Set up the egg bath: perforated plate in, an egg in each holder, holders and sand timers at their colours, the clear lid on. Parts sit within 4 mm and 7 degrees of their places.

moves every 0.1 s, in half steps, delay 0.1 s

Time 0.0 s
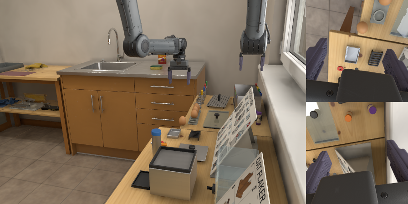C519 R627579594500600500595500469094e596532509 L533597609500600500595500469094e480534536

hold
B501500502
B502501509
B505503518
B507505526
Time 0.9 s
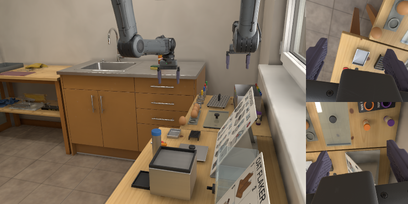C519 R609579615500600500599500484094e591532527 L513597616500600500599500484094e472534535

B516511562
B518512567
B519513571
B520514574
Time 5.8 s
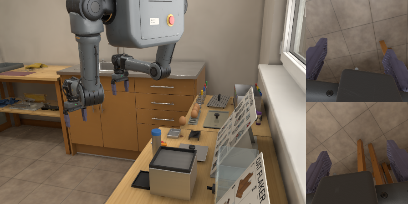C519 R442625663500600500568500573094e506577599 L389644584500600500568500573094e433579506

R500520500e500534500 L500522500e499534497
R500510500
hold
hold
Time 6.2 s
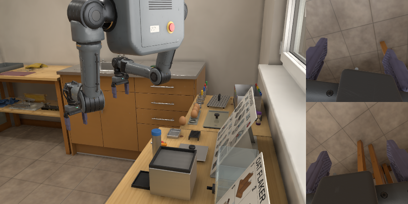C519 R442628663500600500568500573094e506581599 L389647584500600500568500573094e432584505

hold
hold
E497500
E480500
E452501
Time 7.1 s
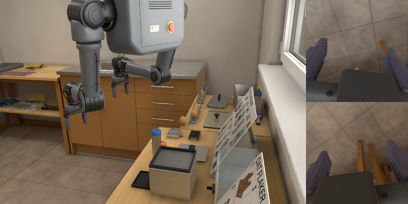C519 R442628663500600500568500573094e506581599 L389647584500600500568500573094e432584505

E358502
E372502
E396502
E429501
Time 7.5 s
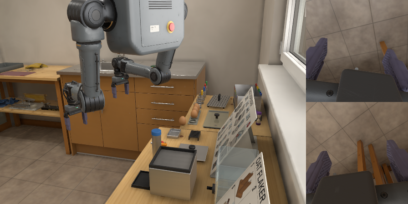C519 R442628663500600500568500573094e506581599 L389647584500600500568500573094e432584505

hold
hold
hold
hold
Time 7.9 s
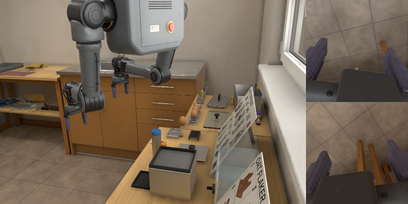C519 R442628663500600500568500573094e506581599 L389647584500600500568500573094e432584505

hold
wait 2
R525496506500512500500
R555492513501526502500
R582490518504540502500
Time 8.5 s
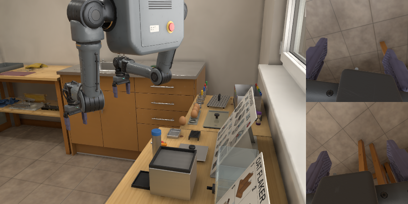C519 R448627664499600500575500566094e509582597 L388647584500600500568500573094e432584505

R600488521504548502496
R606488522502552503500
R607492524503552500494
R607494524503552500500
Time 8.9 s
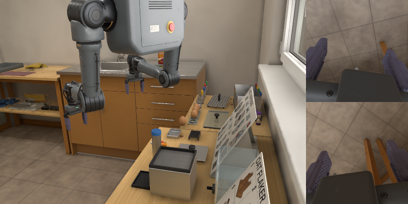C519 R471625669498600503595500533094e520585592 L389647584500600500568500573094e432584505

R607494524503552500500
R607498524504552499500
R607500524504552499500
R608502522504552499492
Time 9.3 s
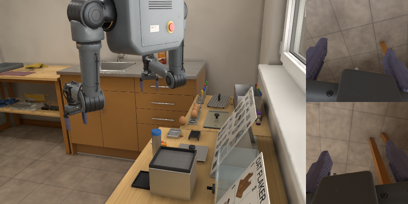C519 R495624674500600507600501492088e528585589 L389647584500600500568500573094e432584505

R608504522503550498492
R610504524503550498500
R608504525503552498497
R607506524505552496500
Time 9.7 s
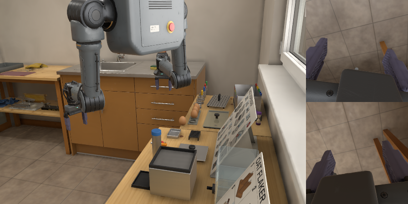C519 R520625680504600508589500454077e534585589 L389647584500600500568500573094e432584505

R608506522505552496497
R610504521503552498500
R608504522502552496500
R607504524502550496500
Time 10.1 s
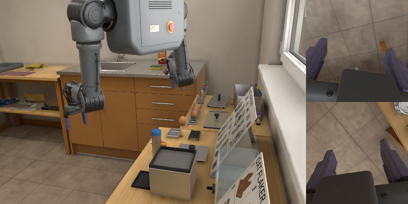C519 R544626685509599508563500422074e539583593 L389647584500600500568500573094e433584505

R608504522502550496495
R609504520502552496500
R610504521502552496497
R608504522501552494500
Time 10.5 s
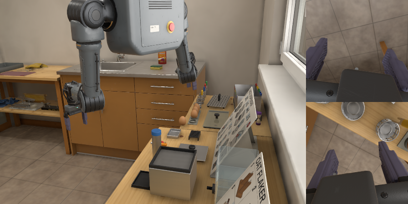C519 R569627689514599504528500404066e543581602 L389647584500600500568500573094e433584505

R607504521501552494500
R607504521501550494500
R609504520501550494495
R609504520499552496500
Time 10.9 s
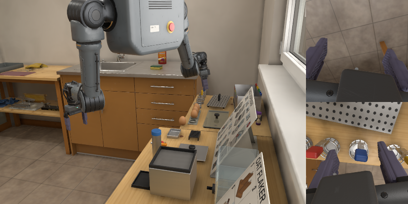C519 R593628694518598498488500401061e550574615 L389647584500600500568500573094e432584505

R602506520499550496500
R577520514499534496500
R546534504500518497500
R517526499502508499500
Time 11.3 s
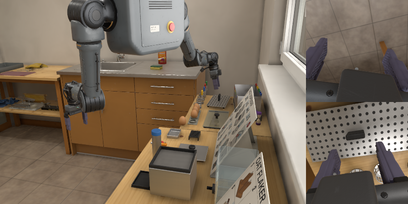C519 R611633697518598492460500408061e554563629 L389647584500600500568500573094e433584505

R503510500
hold
hold
R504520499
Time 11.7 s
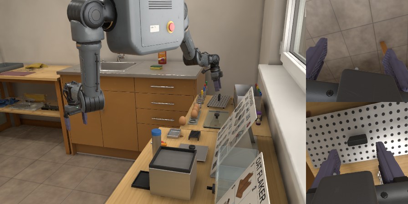C519 R611634697519598492460500409061e554563630 L389647584500600500568500573094e432584505

R509542498
R510554497e505486514
R509556495e513484517
R508546497e512480519
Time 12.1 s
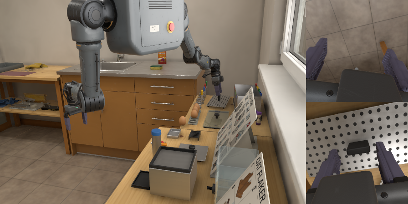C519 R613645696519598492460500408061e555560633 L389647584500600500568500573094e432584505

R504530499e511482514
R503514500e508490507
Re501498502
hold
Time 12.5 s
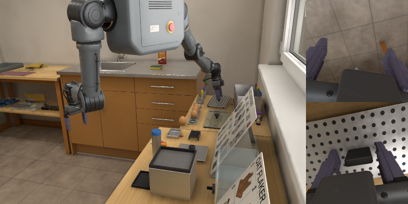C519 R614649696519598492460500408061e556557635 L389647584500600500568500573094e432584505

R500500500500500500469
hold
hold
hold
hold
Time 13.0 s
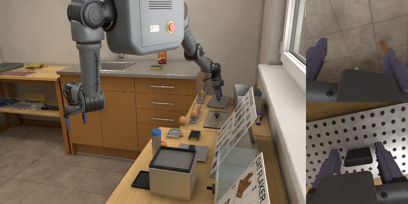C519 R614649696519598492460500408044e556557635 L389647584500600500568500573094e432584505

R500500500
hold
hold
R500482500
R500460500
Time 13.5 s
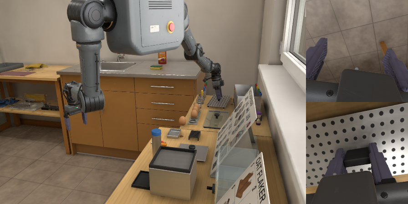C519 R614649696519598492460500408040e556558634 L389647584500600500568500573094e432584505

R501438502500498500500
R503420500499496498500
R506406495499494498500
R510404487500494500500
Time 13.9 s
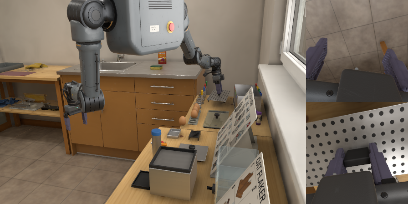C519 R614634696520598492462500408040e556564628 L389647584500600500568500573094e432584505

R520408474500494500500
R529416460498494501500
R540430444498494501500
R549446432500494500500
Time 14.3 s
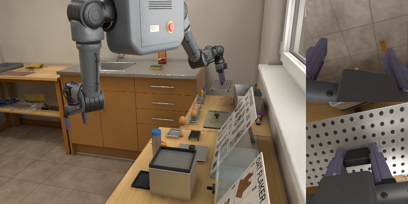C519 R619614688519598493467500406040e564566617 L389647584500600500568500573094e432584505

R554464423500494500500
R556476419500494500500
R556482419500494500500
R557488420499494498500
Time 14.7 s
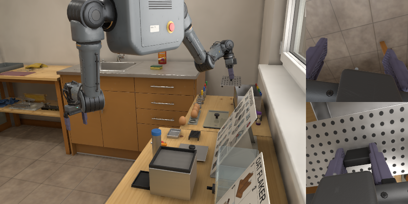C519 R630607671519598495471501404040e569569604 L389647584500600500568500573094e432584505

R561506428499494498500
R561524438500496500500
R548534458500496500500
R532534480
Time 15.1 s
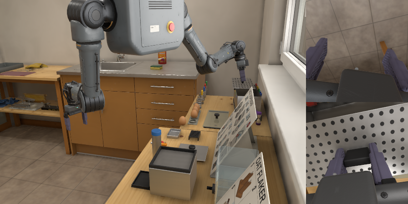C519 R644610656519598496475501403040e569570601 L389647584500600500568500573094e432584505

R515522493
hold
hold
hold
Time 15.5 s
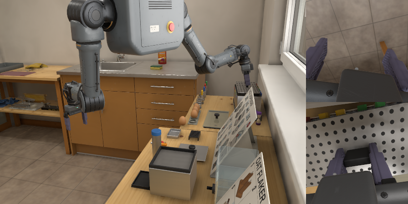C519 R646614654520598496476501403040e568570601 L389647584500600500568500573094e432584505

R500514503
R501528502
R500536500
R500542500
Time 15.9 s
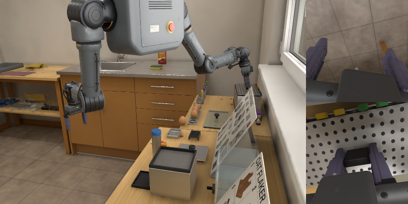C519 R647620654520598496476500403040e566571603 L389647584500600500568500573094e432584505

R501558502
R501568502
R500562500499498498500
R500550500
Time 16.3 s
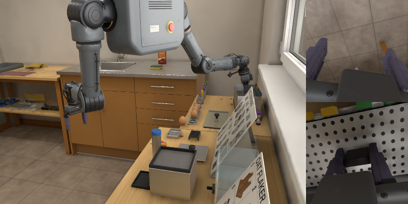C519 R647634654520598495477500403040e563571607 L388647584500600500568500573094e432584505

R501536502500500500500
R501522502
R501508502
hold
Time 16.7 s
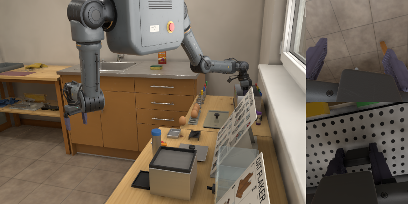C519 R647639654520598495477500403040e563571609 L389647584500600500568500573094e432584505

hold
R500502500500500500514
hold
hold
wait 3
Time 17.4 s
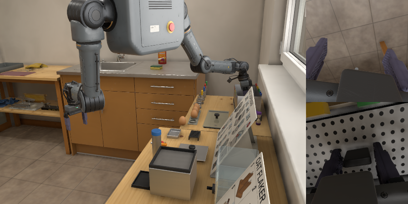C519 R647640654520598495477500403054e563571609 L389647584500600500568500573094e432584505

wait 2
R497480500
R491456502501504502500
R481436507503522510500
R472424516506542518497
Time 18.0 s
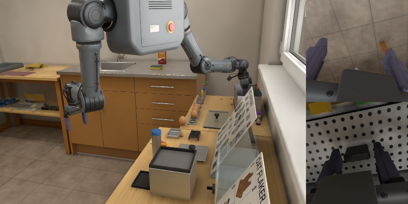C519 R645633654518598495473501404054e564571607 L389647584500600500568500573094e432584505

R464426535509552521500
R451440551512556521500
R442462565514556522496
R437482579516554521495
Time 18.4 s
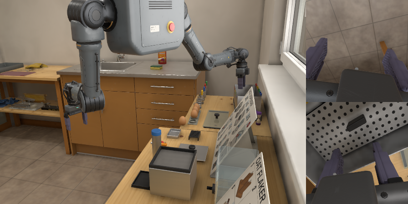C519 R636618663502600500438501422048e566567614 L389647584500600500568500573094e432584505

R438494586516550518500
R439502588517548512500e459492552
R441504587519546511500
R439506585519546511496
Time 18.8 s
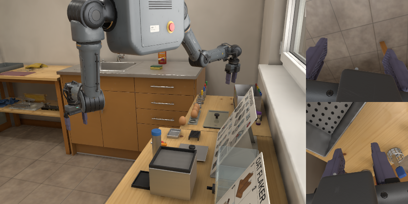C519 R622618682493599514413501452046e558564626 L389647584500600500568500573094e432584505

R443504587519546508500
R445502588521548504500
R445502586521548501500
R445504586521546501495
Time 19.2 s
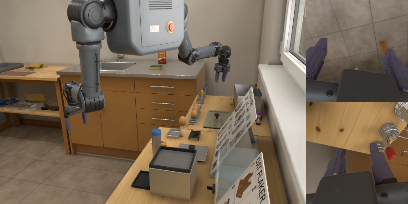C519 R609618702496595532401500487042e541559640 L389647584500600500568500573094e432584505

R446504587520546500500
R448504583520546497500
R460502566518538497500
R470502546512526496500e453482511
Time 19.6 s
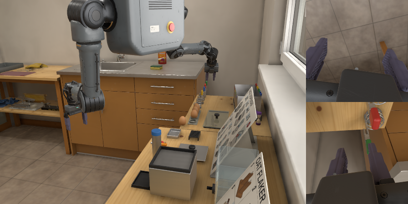C519 R597619721509589545402499521037e523550649 L389647584500600500568500573094e432584505

R488500524505514496500
R496500508502504499500
hold
hold
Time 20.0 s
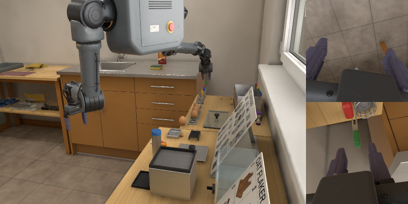C519 R595619725515587547405500531037e520549649 L389647584500600500568500573094e432584505

hold
hold
R502516506
R503534513
R506542518
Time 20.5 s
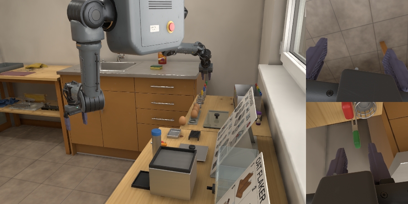C519 R595622726515587547405500530037e522549650 L389647584500600500568500573094e432584505

R509544521
R506536518
R504524512
R502512506
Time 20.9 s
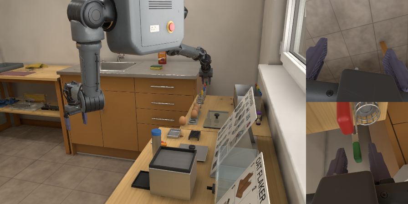C519 R597631730515587547405500530037e529549650 L389647584500600500568500573094e432584505

R498504501
hold
R500498500500500500469
hold
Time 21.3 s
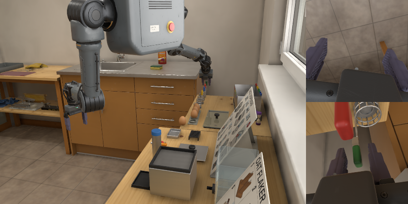C519 R597632731515587547405500530037e529549650 L389647584500600500568500573094e432584505

R500500500
hold
hold
hold
hold
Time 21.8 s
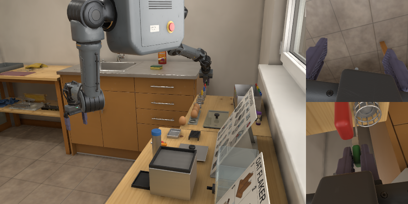C519 R597632731515587547405500530011e529549650 L389647584500600500568500573094e432584505

hold
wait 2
R500476500
R500450500
R500424503
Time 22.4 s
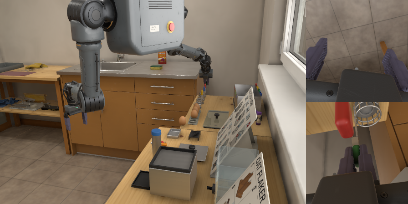C519 R597628730515587547405500530011e527548651 L389647584500600500568500573094e432584505

R500406500
R504398492
R508402481e488494504
R517414459e499508496
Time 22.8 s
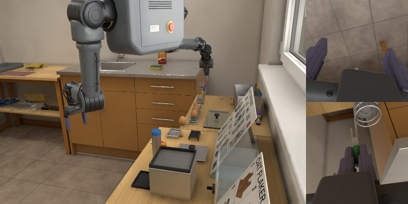C519 R597607729515587548405500530011e522545653 L389647584500600500568500573094e432584505

R522432437
R529458420
R536484409
R538506405
